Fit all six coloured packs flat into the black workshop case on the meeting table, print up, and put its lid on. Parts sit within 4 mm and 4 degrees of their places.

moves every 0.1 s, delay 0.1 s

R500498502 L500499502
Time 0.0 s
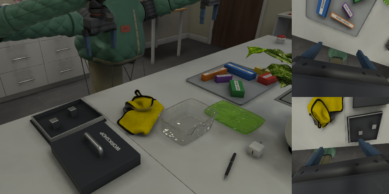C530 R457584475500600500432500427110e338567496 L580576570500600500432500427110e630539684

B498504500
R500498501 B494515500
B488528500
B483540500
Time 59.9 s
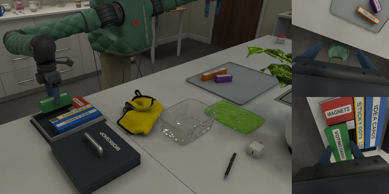C530 R407629459500600500567500426057e332597558 L595576611500600500432500427110e645539726

R501496502
hold
hold
hold
R500502501
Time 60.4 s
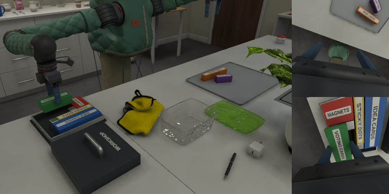C530 R408629459500600500567500426057e332597558 L595576611500600500432500427110e645539726

R499506501
R499508501
R500508501
R500509501
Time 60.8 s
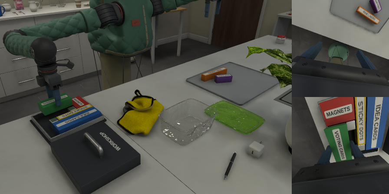C530 R408632459500600500567500426057e331597558 L595576611500600500432500427110e645539726

R500510502
R500512502e502501498
R500512501e503502497
R500510501
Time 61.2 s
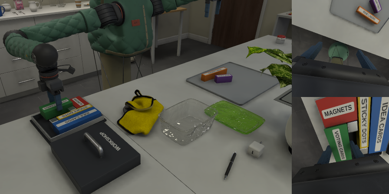C530 R408638459500600500567500426057e331598559 L595576611500600500432500427110e645539726

R499508501
R499504502
hold
R500499501
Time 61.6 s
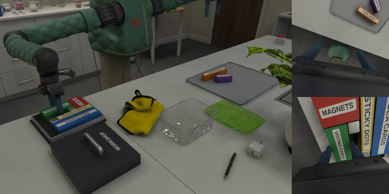C530 R408641459500600500567500426057e331599559 L595576611500600500432500427110e645539726

hold
R500499501500500500510
R500499501500500500507
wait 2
R500497501
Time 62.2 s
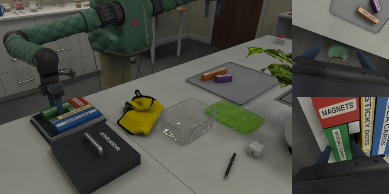C530 R408642459500600500567500426064e331598559 L595576611500600500432500427110e645539726

R500491502
R501483502
R506471505
R515462509
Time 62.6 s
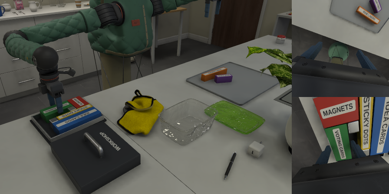C530 R408639459500600500567500426064e331598559 L595576611500600500432500427110e645539726

R528463516
R538471521500501500500e513491485
R544481525e514491484
R547488527500501500478e515487483
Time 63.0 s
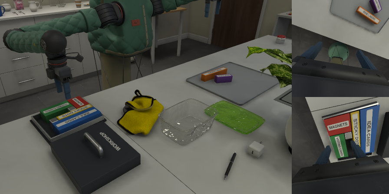C530 R419625465500600500567500426064e334595555 L595576611500600500432500427110e645539726

R548494528e515485483
R548496527500501500500e518482481
R548498527501502500500e520483481
R549498528
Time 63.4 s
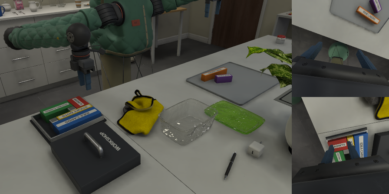C530 R436622474500600499566500425042e339590549 L595576611500600500432500427110e645539726

R549498528500501499500
R548499527500501499500
R548498527500501499500
R549498528500501500500
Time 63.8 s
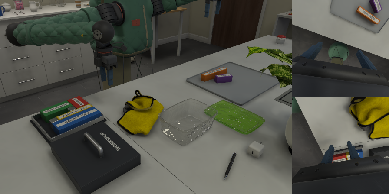C530 R460623486500600500564500423042e347583541 L595576611500600500432500427110e645539726

R549498528500502500500
R549498528e538476477
R548498527e537475479
R549497527500501499500
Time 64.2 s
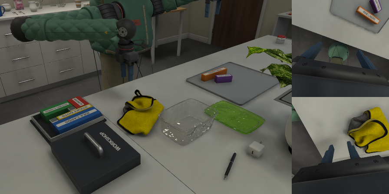C530 R481623497499600500562500422042e360574532 L595576611500600500432500427110e645539726

R549498527
R549498528500501500500
R548498528500501500500e547478482
R547498527500502499500e550480484
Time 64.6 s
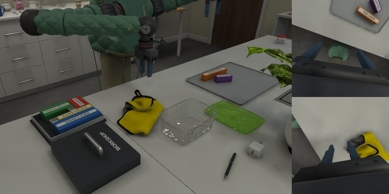C530 R502622507499600499561500421042e377565524 L595576611500600500432500427110e645539726

R549498528e554481485
R549499528e555482487
R549498527500501500500e556483489
R548498527500502500500e557486491
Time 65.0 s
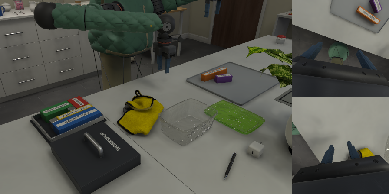C530 R523622518500600499560500420042e397556517 L595576611500600500432500427110e645539726

R548498528e557488493
R548498528500501499500e557487496
R549498528500501499500e559490498
R548498527500501499500e559492500
